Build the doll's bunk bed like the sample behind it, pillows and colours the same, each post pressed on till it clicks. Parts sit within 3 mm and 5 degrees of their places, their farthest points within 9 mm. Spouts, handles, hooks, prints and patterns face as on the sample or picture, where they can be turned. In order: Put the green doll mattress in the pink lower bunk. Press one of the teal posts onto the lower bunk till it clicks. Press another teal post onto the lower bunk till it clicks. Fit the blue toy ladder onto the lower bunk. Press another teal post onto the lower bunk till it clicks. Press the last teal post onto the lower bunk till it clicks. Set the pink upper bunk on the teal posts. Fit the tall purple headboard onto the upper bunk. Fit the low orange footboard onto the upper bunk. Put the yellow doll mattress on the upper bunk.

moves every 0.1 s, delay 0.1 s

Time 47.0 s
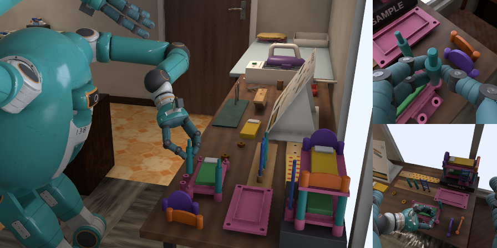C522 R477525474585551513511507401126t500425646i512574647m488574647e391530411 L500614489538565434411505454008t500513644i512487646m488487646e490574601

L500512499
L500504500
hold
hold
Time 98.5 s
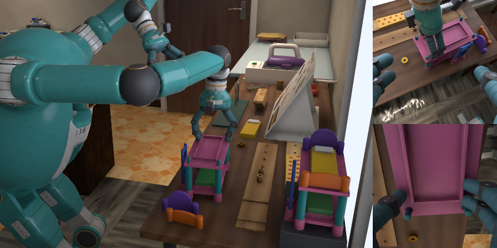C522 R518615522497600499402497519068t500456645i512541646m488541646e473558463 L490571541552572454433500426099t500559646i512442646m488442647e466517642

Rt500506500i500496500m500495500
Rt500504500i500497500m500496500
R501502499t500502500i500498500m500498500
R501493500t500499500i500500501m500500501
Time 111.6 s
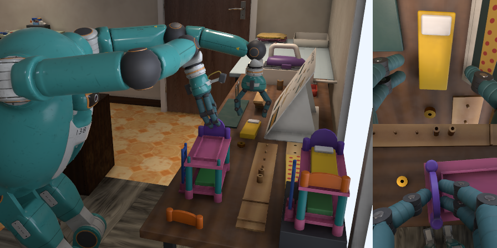C522 R519606529536592483476491403009t500486645i512513647m488513646e474550468 L561624602500600500594500466074t500546646i512455646m488455646e489557620

hold
hold
hold
R499492501t500499501
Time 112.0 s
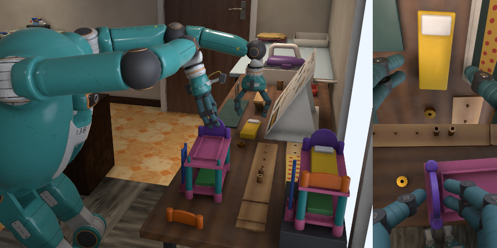C522 R519606529536592483476491403020t500481645i512519647m488518646e474550468 L561624602500600500594500466074t500546646i512455646m488455646e489557620

R497482501t500497501i500502500m500503500
R495471501
R494465500501500499500t500498500
R492465492504500496500
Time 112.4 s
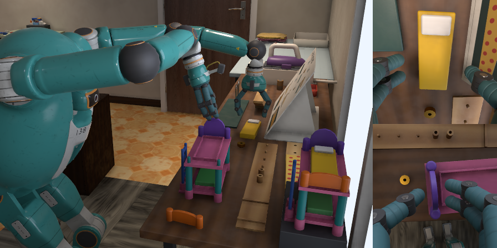C522 R518595529536592483476492403025t500478646i512521647m488521646e472544467 L561624602500600500594500466074t500546646i512455646m488455646e489557620

R491469480507500493500
R489479468509499491500
R487489460510499489500e473498441
R485501455510500489500
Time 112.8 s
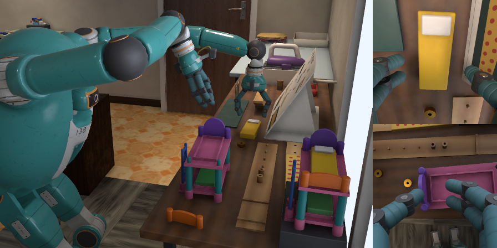C522 R513586517548587495477508403026t500478646i512521647m488521646e464541448 L561624602500600500594500466074t500546646i512455646m488455646e489557620

R484511452510501489500
R483519451507501491500
R483521451504502493500
R484522453500503496500
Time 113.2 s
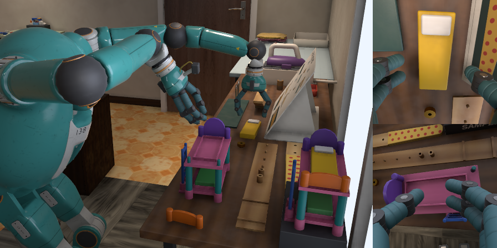C522 R506592497560580504477522405026t500478646i512521647m488521646e446546424 L561624602500600500594500466074t500546646i512455646m488455646e489557620

R485523454496505500500
R485524455492506503500e473500483
R486526456490506506500e479499488
R487531459490506507500e484504491
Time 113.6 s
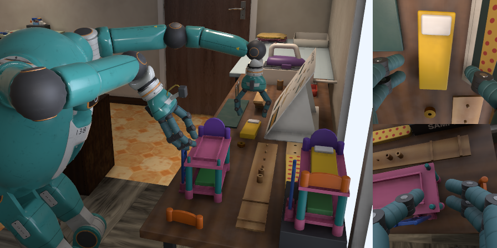C522 R500602477558581492470512405026t500478646i512521647m488521646e433548415 L561624602500600500594500466074t500546646i512455646m488455646e489557621

R488536463491507506500e490508494
R490539469492506505500 L500500500
R492541474493505504500
R494535481495504503500
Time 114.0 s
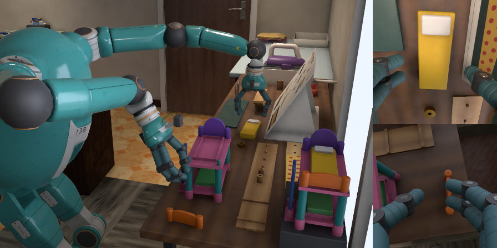C522 R495619463550584478461498408026t500478646i512521647m488521646e430552412 L561624602500600500594500466074t500546646i512455646m488455646e489557620

R497524488497503501500
R498514494
hold
hold
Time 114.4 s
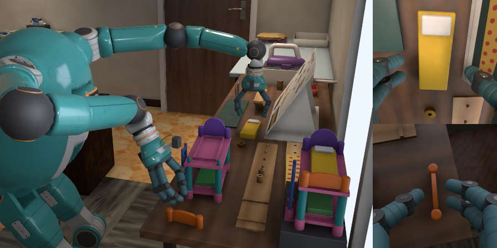C522 R494626459548584474459496409026t500478646i512521647m488521646e429556412 L561624602500600500594500466074t500546646i512455646m488455646e489557620

hold
R501509501
R503518500499500501500
R504525498
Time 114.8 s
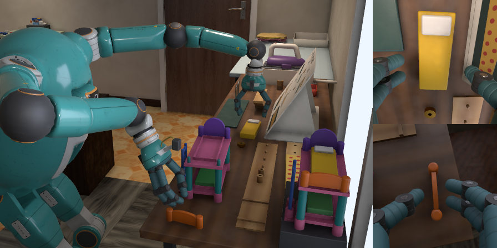C522 R494630460548584474459495409026t500478646i512521647m488521646e431558412 L561624602500600500594500466074t500546646i512455646m488455646e489557620

R505525497
R505521498
R503515498
R501508499
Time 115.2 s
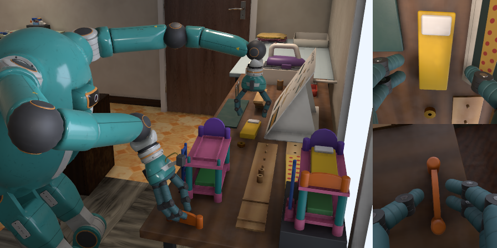C522 R496639459548584474459495409026t500478646i512521647m488521646e433563413 L561624602500600500594500466074t500546646i512455646m488455646e489557620

hold
hold
R500500500t500504500i500496500m500496500
Rt500505500i500495500
Rt500505500i500495500m500496500
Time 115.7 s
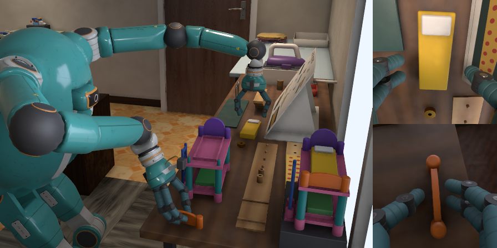C522 R496639458548584474459495409020t500481646i512518647m488519646e433563413 L561624602500600500594500466074t500546646i512455646m488455646e489557620

Rt500505500i500495500m500496500
Rt500505500i500495500m500496500
Rt500505500i500495500m500496500
Rt500505500i500495500m500496500
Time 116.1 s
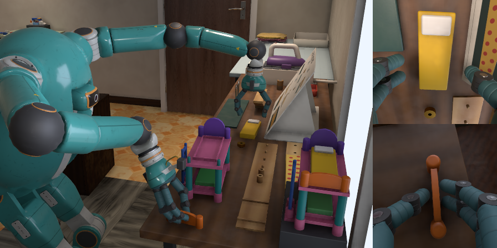C522 R496639458548584474459495409011t500486646i512513647m488515646e433563413 L561624602500600500594500466074t500546646i512455646m488455646e489557620

Rt500505500i500495500m500496500
Rt500501500i500499500m500495500
Rt500501499i500498499m500499500
Rt500516492i500487494m500489495
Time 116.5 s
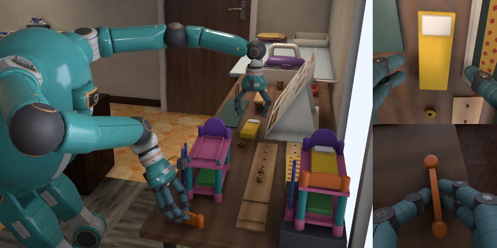C522 R496639458548584474459495409006t500488646i512511647m488511647e433563413 L561624602500600500594500466074t500546646i512455646m488455646e489557620

Rt500531481i500476487m500479488
R500499500t500538471i500468481m500470482
R500494500t500537472m500471483
R500488500t500536473
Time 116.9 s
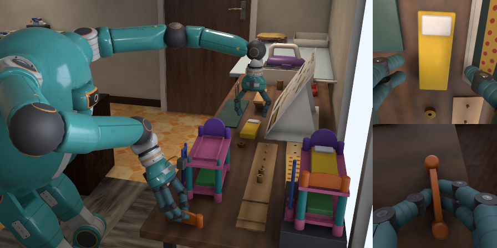C522 R496638458548584474459495409001t500492644i512510646m488510646e433563413 L561624602500600500594500466074t500546646i512455646m488455646e489557620

R500483500t500535474e498487499
R500480500
R500480500
R500483500
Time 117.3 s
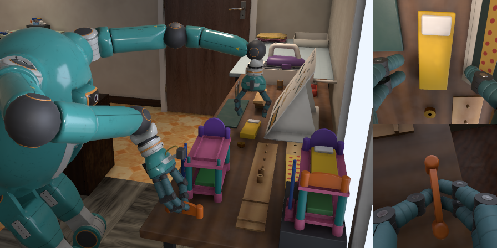C522 R496630458548584473459495409001t500492644i512509646m488510646e431558413 L561624602500600500594500466074t500546646i512455646m488455646e489557620

R500491501
hold
R500500500
hold
R501498500
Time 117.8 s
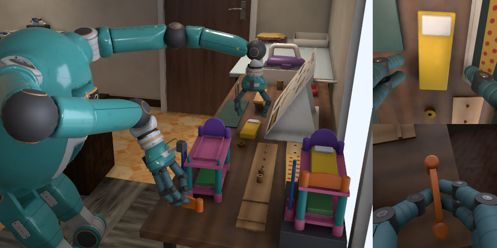C522 R496628459548584473459494409001t500492644i512509646m488510646e431557413 L561624602500600500594500466074t500546646i512455646m488455646e489557620

R502491503500499500500
R504482508500498500500
R508472515499497500500
R512464523499496500500
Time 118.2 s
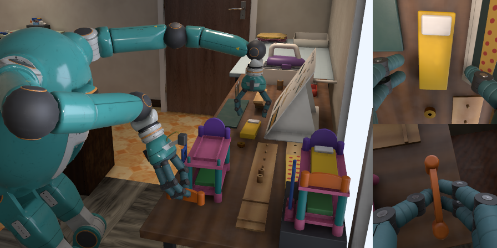C522 R498621462549584474461494408001t500492644i512509646m488510646e433554414 L561624602500600500594500466074t500546646i512455646m488455646e489557620

R515461528499495501500
R517461530499495500500e525485519
R517465531499495500500
R515471529500496500500
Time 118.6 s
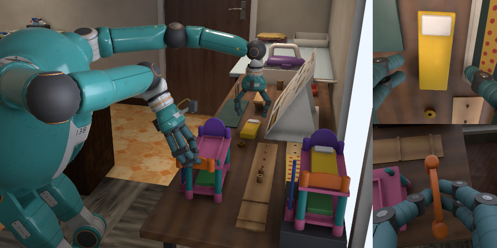C522 R504606473550583476467492406001t500492644i512509646m488510646e440550419 L561624602500600500594500466074t500546646i512455646m488455646e489557620

R513483523500497500500
R510496517
R506508509500499500500
R502514503
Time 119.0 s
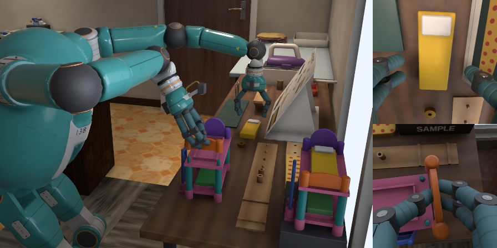C522 R509601482550583478471492405001t500492644i512509646m488510646e449549426 L561624602500600500594500466074t500546646i512455646m488455646e489557620

R500511500
hold
R500501500
hold
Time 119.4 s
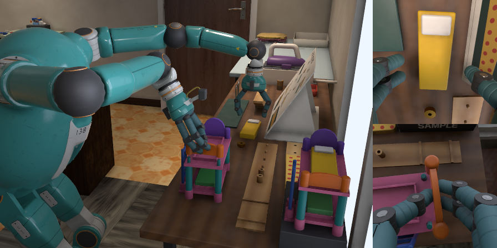C522 R509604482551583478471492405001t500492644i512509646m488510646e450550426 L561624602500600500594500466074t500546646i512455646m488455646e489557620

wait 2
R500500501
R500502503t500535475i500468480m500470482
R500503504
R500504504
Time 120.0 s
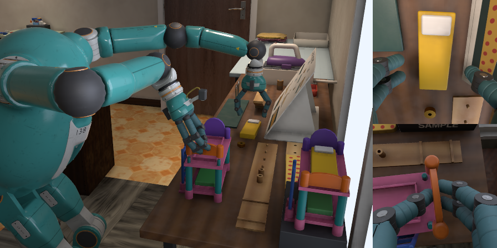C522 R509605483551583478471492405001t500492644i512509646m488510646e451551427 L561624602500600500594500466074t500546646i512455646m488455646e489557620

R499503505
R499503505
R500504504
R500505502
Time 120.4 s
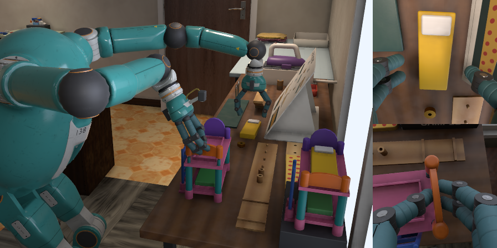C522 R509606485551583478471492405001t500492644i512509646m488510646e452552428 L561624602500600500594500466074t500546646i512455646m488455646e489557620

R500506501501499500500
R500506501
R500505500500500500500
R500505500
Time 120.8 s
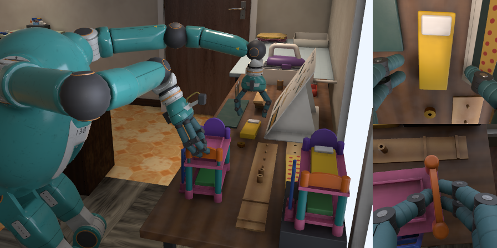C522 R509609485551584479472493404001t500492644i512509646m488510646e452553428 L561624602500600500594500466074t500546646i512455646m488455646e489557620

R500506500
R500507500
R500507500
R500506500
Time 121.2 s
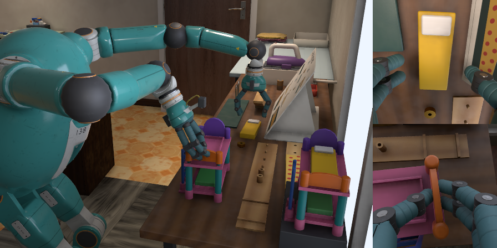C522 R509611485551583479472493404001t500492644i512509646m488510646e452554428 L561624602500600500594500466074t500546646i512455646m488455646e489557620

hold
hold
hold
Rt500519490i500482492m500484493 L500509500499500501500
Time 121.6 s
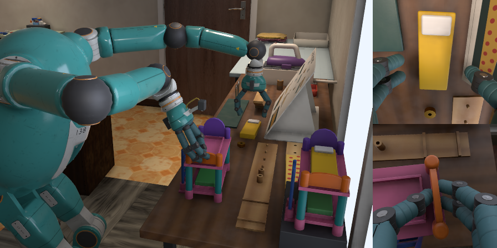C522 R509612485551584479472493404001t500492644i512509646m488510646e452555428 L561624602500600500594500466074t500546646i512455646m488455646e489557620

Rt500501500i500499500m500499500 L501518500
Rt500499500i500501500m500501500 L501525499499499500500
Rt500498500i500502500m500502500 L500525499
Rt500497499i500503499m500503499 L499521500
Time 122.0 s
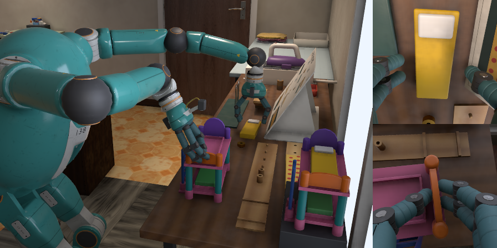C522 R509612485551584479472493404006t500489645i512512647m488512646e452555428 L561633602500600498594500467074t500546646i512455646m488455646e490562619

Rt500494500i500506500m500506500 L500515501
Rt500493500i500506500m500506500 L500508500
Rt500494501m500503501
Rt500494501 L500500500
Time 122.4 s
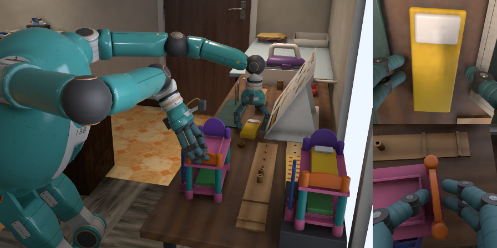C522 R509612485551584479472493404016t500484644i512517647m488518646e452555428 L561638602500600498594500467074t500546646i512455646m488455646e490565618

Rt500494502 Lt500496500i500504500m500505500
Lt500488500i500512500m500512500
Rt500495502 Lt500488500i500512500m500512500
Rt500495502 Lt500496500i500504500m500504500
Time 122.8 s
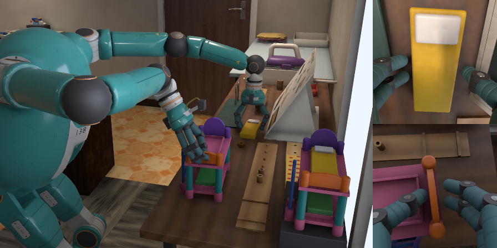C522 R509612485551583479472493404018t500482645i512518647m488518647e452555428 L561638602500600498594500467059t500539646i512462647m488462646e490565618

Lt500482496i500514498m500514498
Rt500495502 Lt500467488i500525493m500526493
R500500501 Lt500458481i500534489m500534489
R498493501t500495501 Lt500463484i500530490m500531490
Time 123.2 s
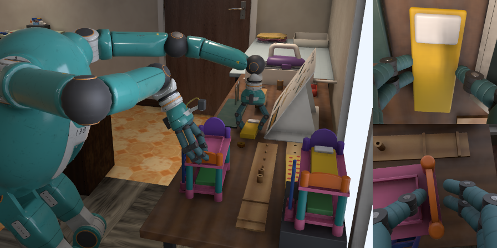C522 R509612485551583479472493404020t500481646i512518647m488518647e452555428 L561638602500600499594500467049t500533645i512466646m488466646e490565618

R496483502t500492501i500504500m500504500 Lt500465486i500530491m500530491
R494472502t500487499i500512500m500512500e497482500 Lt500469489i500527492m500528492
R491465501500499500500t500483499i500520500m500520500 Lt500471490i500526493m500526493
R488461495502494500500t500483499i500521500m500521500 Lt500472491i500524494m500525494
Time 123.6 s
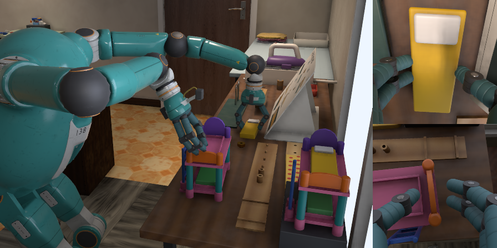C522 R507601486551583479473493404044t500467646i512529647m488528647e451548428 L561638602500600498594500467049t500533644i512466646m488466646e490565618

R484460487503489499500 Lt500473492m500524494
R482458481503486497500 Li500523494
R480456480503485497500 L500499499t500473492m500523494
R480455481503485496500i500501500 L500494500
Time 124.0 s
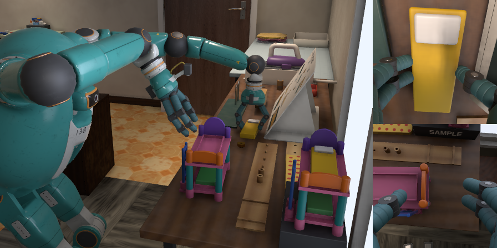C522 R500586481556583491488497401069t500456646i512542647m488542647e439542420 L561638602500600498594500467050t500533645i512466646m488466646e490565618

R481456481503485496500 L500489500
R482458481503486495500 L500483500t500474493i500522495
R483461483503487495500 L500479500
R487470487502490496500 L501479500t500474492m500522495
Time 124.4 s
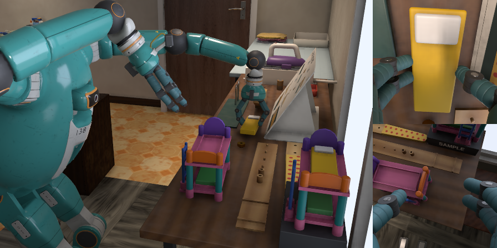C522 R492567473561579507509502400070t500456645i512543647m488542647e415537411 L561632602500600498594500467050t500534645i512467646m488467646e489562619

R492480491501493497500 L501484500i500521495
R496490495 L500491500
Lt500475493m500521495
hold
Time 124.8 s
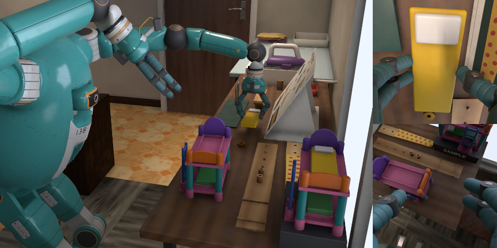C522 R489559470563576514518503402070t500456645i512543647m488543647e403535409 L561626602500600498594500467050t500534645i512467646m488467646e489558620

hold
L500491500497500498500
L500481500494500496500
L499470501490499493500
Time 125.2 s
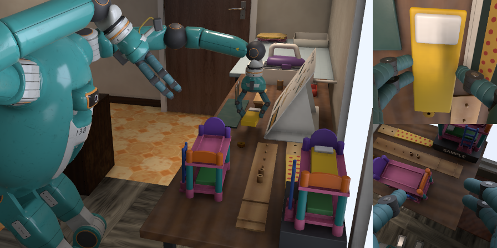C522 R489560470563576513518503402070t500456645i512543647m488543647e403535409 L561622602503600494594496467050t500534645i512467646m488467646e488556624

L497465499487499491500e484477538
L496462496485499491500e481479537
R500500500 L494464490484499491500e480485534
L491467483483499491500e480489532
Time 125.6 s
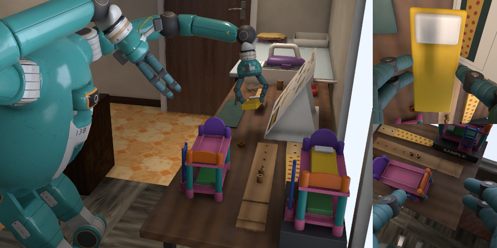C522 R489560470563576513518503402070t500456645i512543647m488543647e403535409 L560607599516595474593476471050t500534645i512467646m488467646e480547640

L487471476483499492500
L483477469483499494500
L481478464482500496500
L479483459483501498500
